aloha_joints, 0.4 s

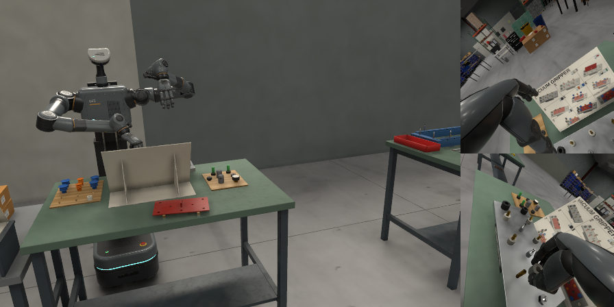R joints 73 33 -93 127 29 -69 82, 374 137 137, 0 1 -100, 75 66 0, 15, tips 17 31 123, 25 62 124, 6 64 124, -13 42 56. L joints 18 92 15 133 86 -88 48, 476 299 426, 0 0 -100, -100 0 0, 96, tips 17 13 122, 29 -106 123, 6 -107 125, -18 -107 121. Torso joints 705. Base. Camera 2308 20 692, -90 32 -29, 34 94 -4
[0.312, 1.598, 0.269, 2.319, 1.505, -1.528, 0.840, 1.00, 0.017, 0.013, 0.122, 0.029, -0.106, 0.123, 0.006, -0.107, 0.125, -0.018, -0.107, 0.121, 1.280, 0.567, -1.618, 2.219, 0.505, -1.197, 1.432, 0.16, 0.017, 0.031, 0.123, 0.025, 0.062, 0.124, 0.006, 0.064, 0.124, -0.013, 0.042, 0.056, 0.705, 0.000, 0.000, 0.000]

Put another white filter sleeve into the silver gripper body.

[0.311, 1.597, 0.270, 2.319, 1.505, -1.528, 0.839, 1.00, 0.017, 0.013, 0.122, 0.029, -0.106, 0.123, 0.006, -0.107, 0.125, -0.018, -0.107, 0.121, 1.269, 0.513, -1.629, 2.193, 0.481, -1.233, 1.471, 0.01, 0.018, 0.041, 0.120, 0.025, 0.058, 0.123, 0.006, 0.059, 0.122, -0.013, 0.042, 0.057, 0.705, 0.000, 0.000, 0.000]
